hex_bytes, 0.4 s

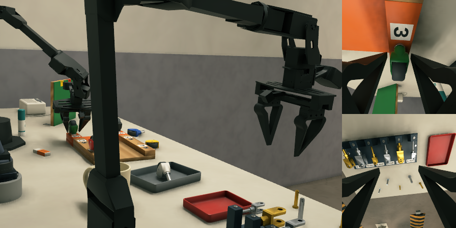R 211 172 718, -2 100 4, -50 -5 87, 66. L -324 320 1413, -19 92 34, -87 0 -49, 40. Camera 1190, 1 18 98, 100 -5 0

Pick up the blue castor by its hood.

80080080080080080000080C8007647EF7F4806655
